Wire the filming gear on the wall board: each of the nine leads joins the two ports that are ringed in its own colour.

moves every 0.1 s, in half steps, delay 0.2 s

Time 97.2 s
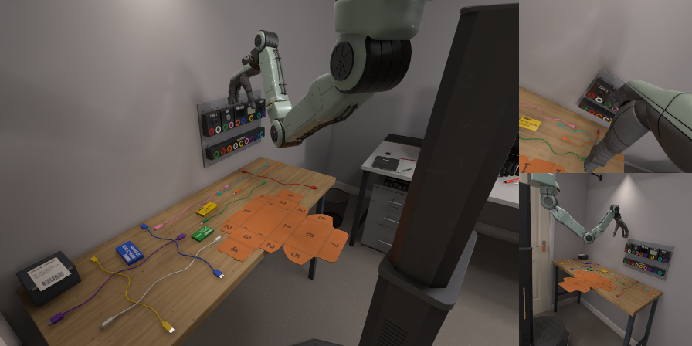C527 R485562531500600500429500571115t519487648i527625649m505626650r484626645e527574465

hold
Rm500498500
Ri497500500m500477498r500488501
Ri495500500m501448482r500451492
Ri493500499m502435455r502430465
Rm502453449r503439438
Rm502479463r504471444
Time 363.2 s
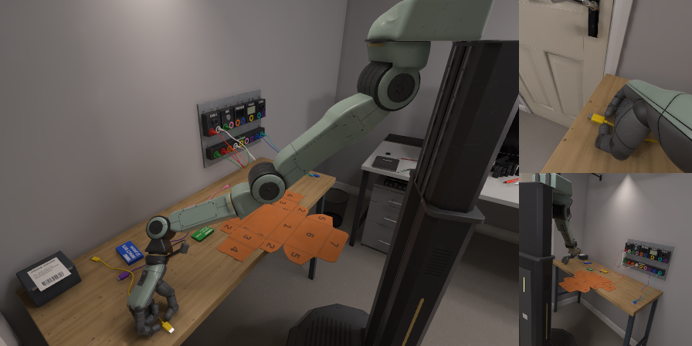C527 R435679364536590474441500419006t523538628i524574631m508552589r486548580e507596416

Ri500498500
Rt500503500i501495500
Rt500504500
Ri501495500
Rt499503500i500495500
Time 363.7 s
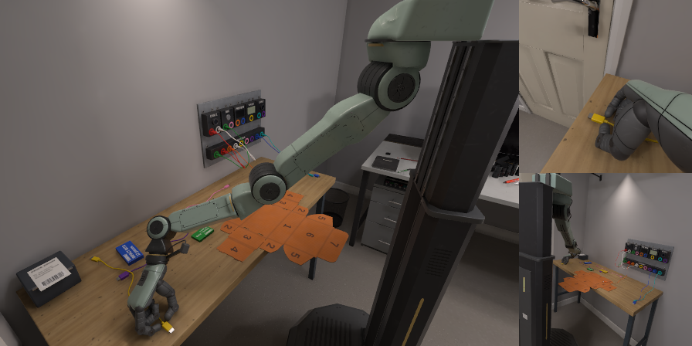C527 R435679364536590474441500419003t523540628i524571631m508552589r486548580e508597416

Rt499500500i500498499r500500499
Rt500504497i501495496m500500497r500500497
Rt501509495i502491494m500500496r500500496
hold
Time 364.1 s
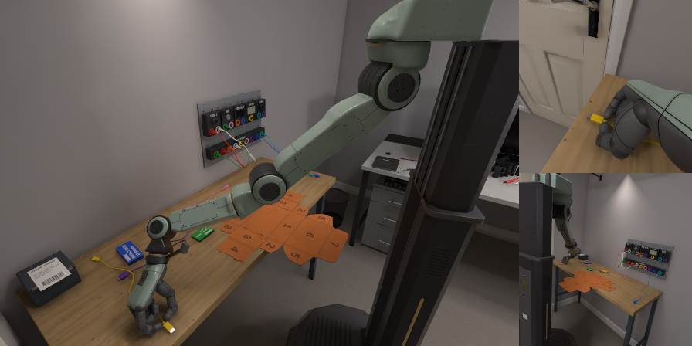C527 R435679364536590474441500419001t523541629i524569631m508552589r486548580e508597416

R500502500t501511496i502490495m500500496r500500496
Rm500500496
Rm500500496r500500497
Rm500500496r500501497
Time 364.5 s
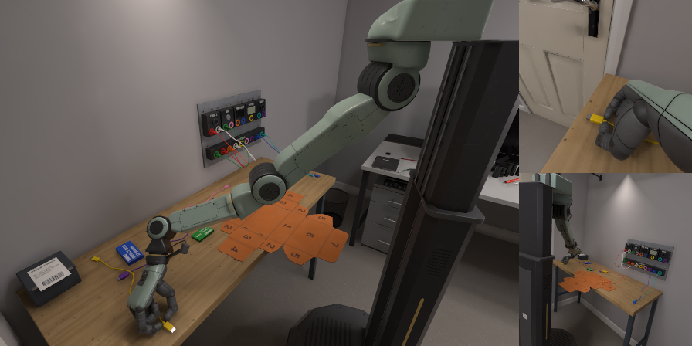C527 R435679364536590474441500419001t523541628i525569630m508552584r486549575e507596416

R500500500
R496482502m500500496r500501497
R492458506500502500500t500509496i501491495r500501497
R487438512498508499500t501505498i501494497m500501497r500501497
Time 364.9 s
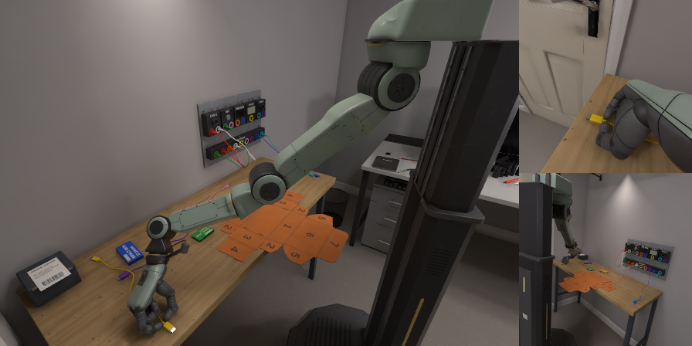C527 R435678364536590474441500419000t523541628i525569631m508552579r486550571e508597416

R483428517498514499500t501505498r500501498
R479424521497522497500t501506497i501493496m500502499r500502498
R478422523497530497500t501508496i502492496r500501499
R473418525495534496500i502491495
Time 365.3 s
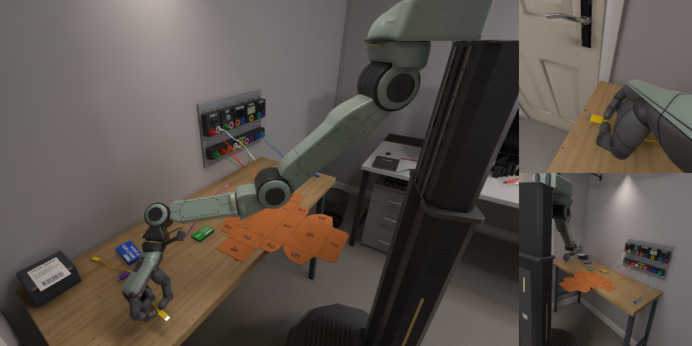C527 R432664367534589471435500424001t523541629i525569631m508553576r486551568e514603419

R471412528495538496500t501510495i502490495
R465410531495540496500i501489494
R463412534494540495500t501511495i501488494
R459412536491538495500
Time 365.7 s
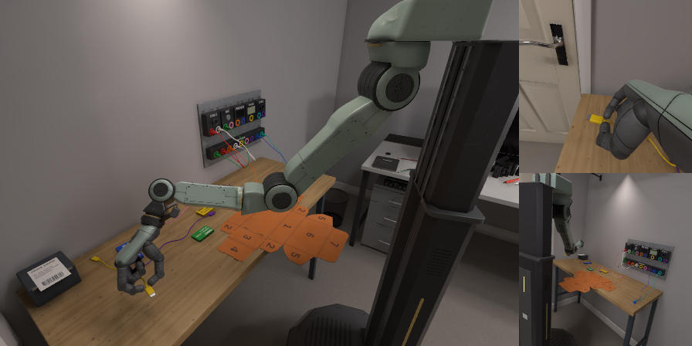C527 R425645372526588460416499445001t523541629i525569631m508554576r486552567e518608421

R456414536493536496500
R453416539491536498500
R450420539491536498500
R450422539491536498500
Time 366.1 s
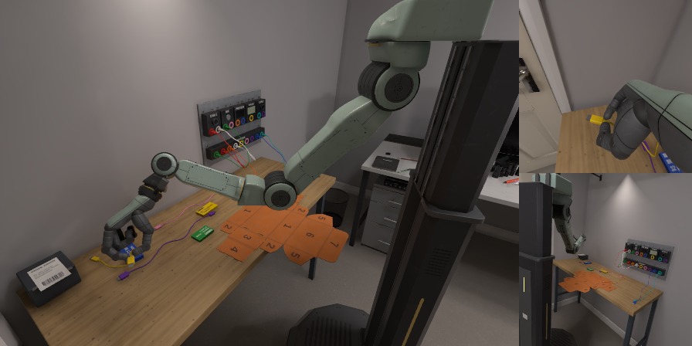C527 R415626380515584448404500472001t522541629i524569631m508554576r486552567e516605424

R450422539490536499500
R450420539489536501500
R450422539490534502500
R450420539490536502500
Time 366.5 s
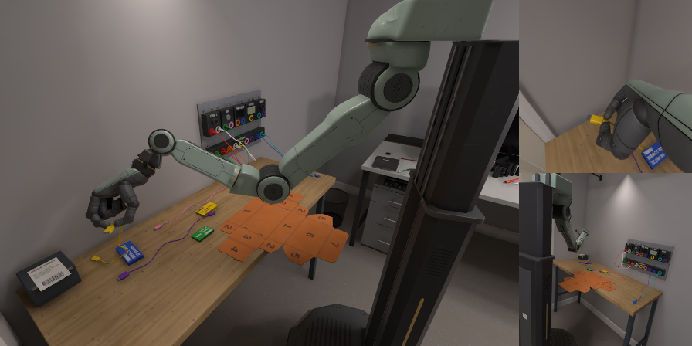C527 R403608388501580440400500499001t522541629i524569631m508554576r486552567e511600426

R453420536490538502500
R453418533489540504500
R455416530489542504500
R459416528489544506500
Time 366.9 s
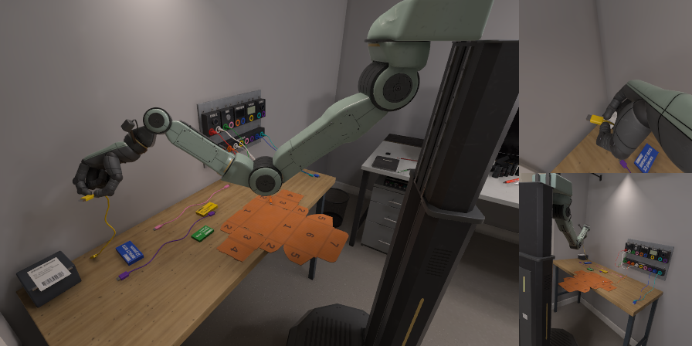C527 R391590396482574436404500527001t522541629i524569631m508554576r486552567e505594427

R463418524491544508500
R467424516491540508500
R475442513492530506500
R485466508496520505500
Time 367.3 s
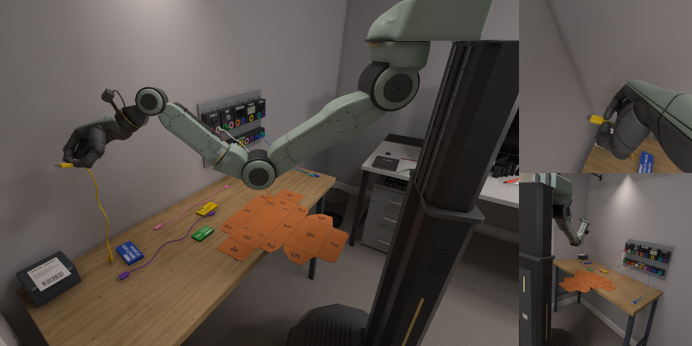C527 R381571403458567439418500557001t522541629i524569631m508554576r486552567e500587423

R493486502t502510495i502490494
Rt502507497i502493496
Rt501505498i501494497
hold
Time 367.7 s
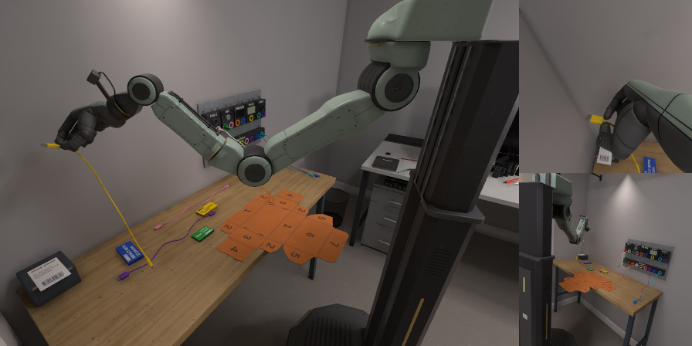C527 R378564404449564443425500566001t522541629i524569631m508554576r486552567e499585422

R502500501
Rt500505498i501495498
Rt500504499i501497499
Rt499498502i499502502m500498507r500498506
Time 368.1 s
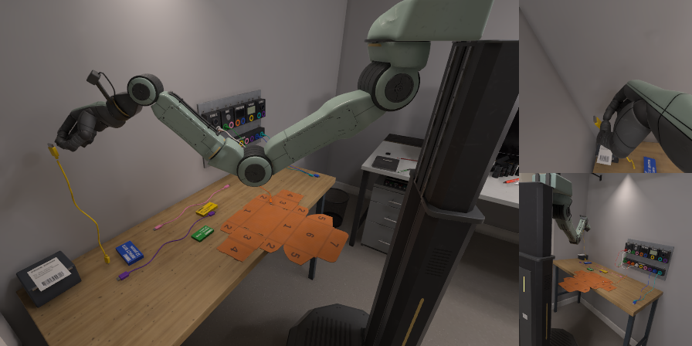C527 R378564404449564443425500566000t523546627i525563629m508554576r486552567e499585422

Rt499501502i499500502m500498514r500497513
Rt500503501
Rt500505500i500498500
R500500500t501503498i501497498m499500501r500500501
